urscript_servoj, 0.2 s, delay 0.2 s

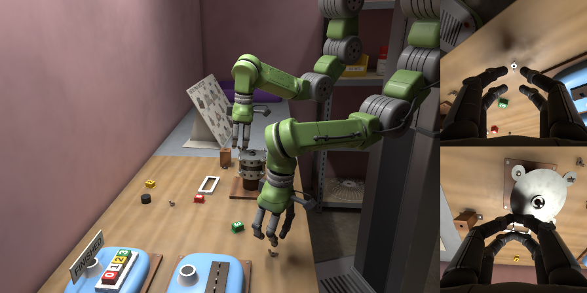R joints -16 -11 44 81 123 140 65, 478 -97 147, 10 -3 -99, 25 97 0, 0, tips 18 -5 144, 18 6 146, -18 4 145, -18 -4 145. L joints 14 -5 43 60 147 116 -15, 508 281 63, 6 -8 -99, 80 60 0, 20, tips 18 18 147, 18 -18 147, -18 -18 146, -18 18 146. Torso joints 805. Base. Camera 768 906 563, -20 -91 -37, -97 23 -4
servoj([-0.2815, -0.1849, 0.7729, 1.4067, 2.1390, 2.4493, 1.1393]) # right
rq_move(255) # right
set_thumb([0.018, -0.005, 0.144]) # right
set_index([0.018, 0.006, 0.146]) # right
set_middle([-0.018, 0.004, 0.145]) # right
set_ring([-0.018, -0.004, 0.145]) # right
servoj([0.2472, -0.0898, 0.7430, 1.0421, 2.5584, 2.0282, -0.2683]) # left
rq_move(215) # left
set_thumb([0.018, 0.018, 0.147]) # left
set_index([0.018, -0.018, 0.147]) # left
set_middle([-0.018, -0.018, 0.146]) # left
set_ring([-0.018, 0.018, 0.146]) # left
set_torso([0.805])
set_base([0.000, 0.000, 0.0000])

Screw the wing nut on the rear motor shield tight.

servoj([-0.3018, -0.0914, 0.6716, 1.4294, 1.9125, 2.6611, 1.9017]) # right
set_thumb([0.018, 0.033, 0.112]) # right
set_index([0.018, -0.046, 0.089]) # right
set_middle([-0.018, -0.046, 0.089]) # right
set_ring([-0.018, 0.046, 0.090]) # right
servoj([0.2472, -0.0912, 0.7434, 1.0434, 2.5585, 2.0280, -0.2683]) # left
rq_move(214) # left
set_base([0.000, 0.000, -0.0001])
